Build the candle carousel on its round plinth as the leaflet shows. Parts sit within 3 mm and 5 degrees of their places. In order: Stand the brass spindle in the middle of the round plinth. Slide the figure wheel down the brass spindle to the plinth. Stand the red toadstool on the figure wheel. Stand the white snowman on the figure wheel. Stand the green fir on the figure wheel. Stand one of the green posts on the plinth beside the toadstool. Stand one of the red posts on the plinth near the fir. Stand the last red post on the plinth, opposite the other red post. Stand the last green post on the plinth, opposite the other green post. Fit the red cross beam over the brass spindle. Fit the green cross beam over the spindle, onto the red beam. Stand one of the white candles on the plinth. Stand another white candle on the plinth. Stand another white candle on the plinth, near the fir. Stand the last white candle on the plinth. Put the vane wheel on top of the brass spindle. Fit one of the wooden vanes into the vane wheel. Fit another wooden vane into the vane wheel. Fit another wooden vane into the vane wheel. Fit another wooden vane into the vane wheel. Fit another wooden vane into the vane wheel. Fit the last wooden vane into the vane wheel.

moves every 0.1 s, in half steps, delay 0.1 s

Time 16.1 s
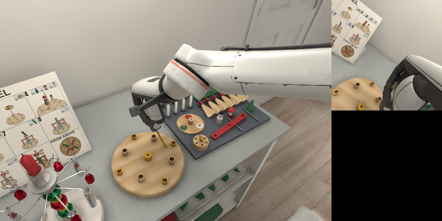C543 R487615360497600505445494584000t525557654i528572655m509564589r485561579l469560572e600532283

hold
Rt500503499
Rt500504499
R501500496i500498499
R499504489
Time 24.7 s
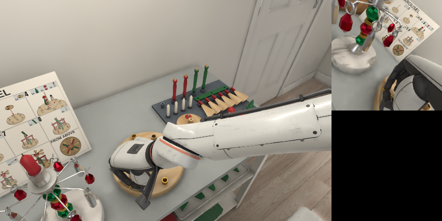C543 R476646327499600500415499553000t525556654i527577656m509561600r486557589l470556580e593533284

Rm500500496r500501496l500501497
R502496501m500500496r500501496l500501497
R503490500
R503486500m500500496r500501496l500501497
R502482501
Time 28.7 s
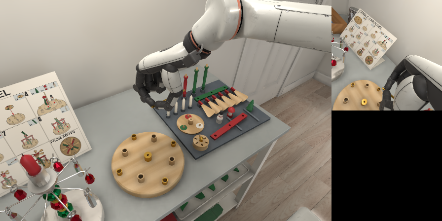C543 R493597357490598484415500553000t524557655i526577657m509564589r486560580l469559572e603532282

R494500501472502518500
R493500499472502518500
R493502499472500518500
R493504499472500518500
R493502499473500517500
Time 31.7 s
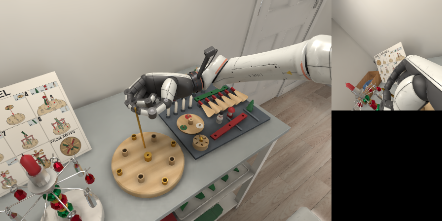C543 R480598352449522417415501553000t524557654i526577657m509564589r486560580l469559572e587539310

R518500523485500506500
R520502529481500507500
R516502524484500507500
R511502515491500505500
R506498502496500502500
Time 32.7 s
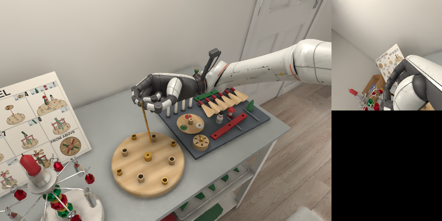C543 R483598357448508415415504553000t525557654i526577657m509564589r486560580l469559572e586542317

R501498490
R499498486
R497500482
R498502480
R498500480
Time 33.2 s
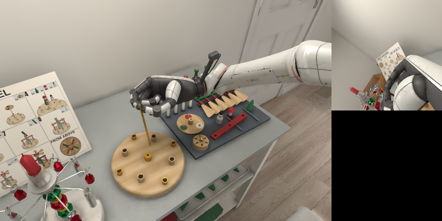C543 R482598353448508415415504553000t525557654i526577657m509564589r486560580l469559572e586541314

R498500480
R499502479
R499500479
R498498480
R499500486
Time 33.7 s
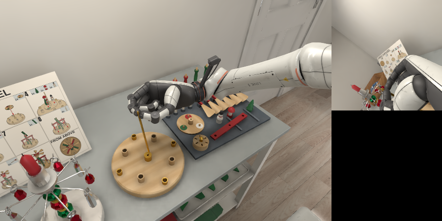C543 R481599348448508415415504553000t525557654i526577657m509564589r486560580l469559572e587540311

R499500492
R501500493
hold
R503498497
hold
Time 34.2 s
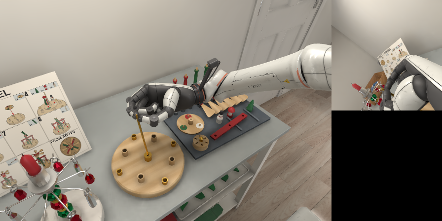C543 R481599347448508415415504553000t525557654i526577657m509564589r486560580l469559572e587539311

hold
hold
R501502498
R503506500
R503508500
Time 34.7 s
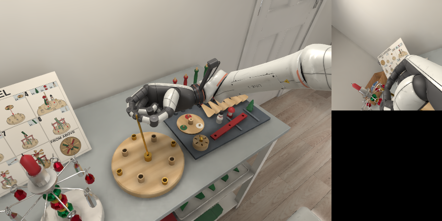C543 R481600347448508415415504553000t525557654i526577657m509564589r486560580l469559572e586540311

R503506500
R503504500
R503502503
R506500505
R506498508
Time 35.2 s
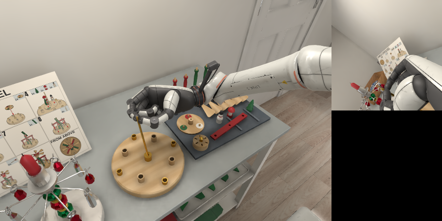C543 R481602347448508415415504553000t525557654i526577657m509564589r486560580l469559572e586540312

R506496508
R506496508
R508496509
R508498509
R508498506
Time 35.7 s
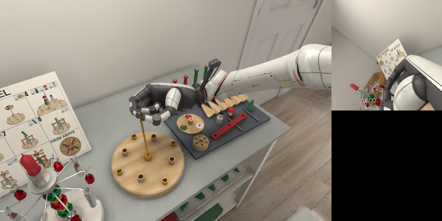C543 R483601350448508415415504553000t525557654i526577657m509564589r486560580l469559572e586540313

R508500506
R508500509
R508500509
R506500508
R508502506
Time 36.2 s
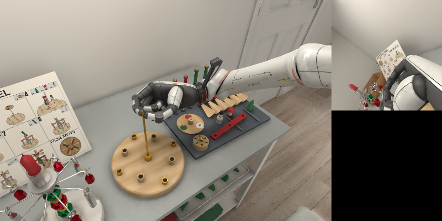C543 R484602353448508415415504553000t525557654i526577657m509564589r486560580l469559572e586541315

R506504505
R503506503
R501508498
R501508498
R501508498
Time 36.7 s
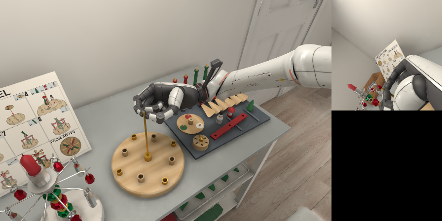C543 R485604353448508415415504553000t525557654i526577657m509564589r486560580l469559572e586542317

R503508500
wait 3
Rt500502499i500498500
Rt499500500i500499500
Rt500499500i500501500
Rt500498500i500502500
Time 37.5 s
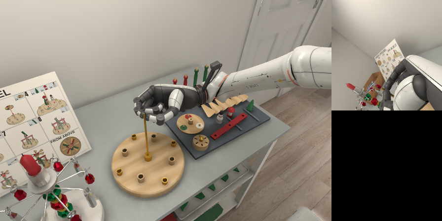C543 R485605354448508415415504553000t525557655i526577657m509564589r486560580l469559572e585542317

Rt500497500i500503500
Rt500496500i499504500m500499502r500499502l500499502
Rt500495500i499505500m500499508r501496504
Rt500496500m500497511r500498508l501497507
Rm500499511l501498505
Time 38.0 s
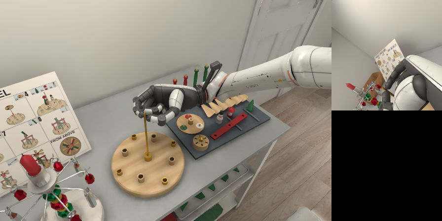C543 R485605354448508415415504553000t525551655i525583657m509562594r486557583l469558574e585542317

Rr500500505l502497505
Rt500499500i500500499m500500503r500500503l501498504
Rm500500503r500500503
Rr500500503l500500503
Rm499501503r500500503
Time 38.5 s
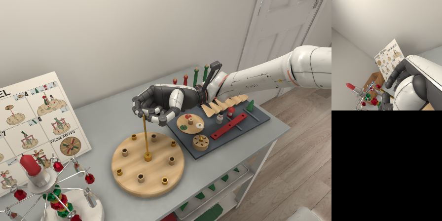C543 R485605354448508415415504553002t524549655i525585657m509561604r486557590l470554582e585542317

Rr500500503l500501502
R501486498t500494500i499505500
R501464498t500493500i499507500
R503448500503500497500l501500501
R506444502505500494500t500497500
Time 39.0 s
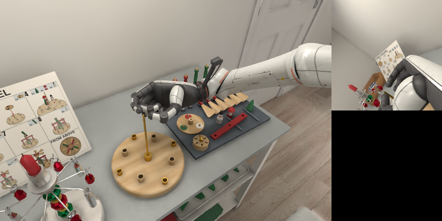C543 R485599354448509415415504553012t524543655i525591657m508562606r486557594l470555584e587541314

R511452509506498487500
R516466516508498475500
R517476520508502468500
R520484519507506467500
R520490519505508465500
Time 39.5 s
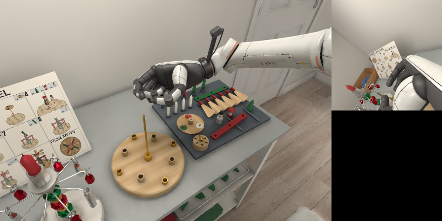C543 R489591358451525417419521555014t524542655i524592657m508562606r486557594l470555585e592537307

R519492518505510465500
R519494518507512467500
R518498515508514468500
R518498515508516468500
R518500515507518470500
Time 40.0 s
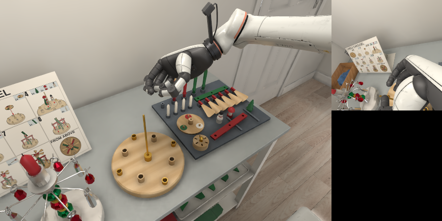C543 R494592364452545425437541566014t524542655i524592657m508562606r486557594l470555585e595535300

R520502517507520470500
R520502517507520472500
R518504515509522474500
R518506515510524475500
R521506515510524475500
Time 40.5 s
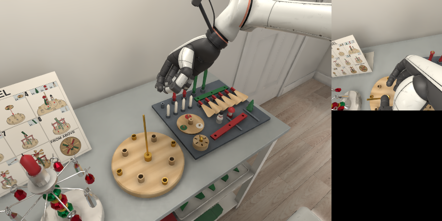C543 R499594370451563440465549580014t524542655i524592657m508562606r486557594l470555585e598533293

R521508515512526476500
R520510517514526477500
R520512517514526480500
R522516518515528482500
R523518516517528483500
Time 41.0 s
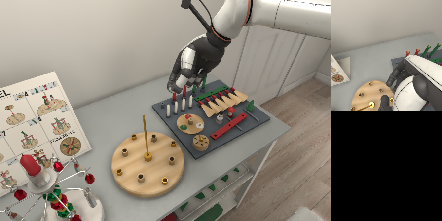C543 R504598376452578461497543590014t524542655i524592657m508562606r486557594l470555585e601533286

R523520516518528484500
R523524519518528484500
R525528520520528488500
R527532520522528489500
R529538521525526492500
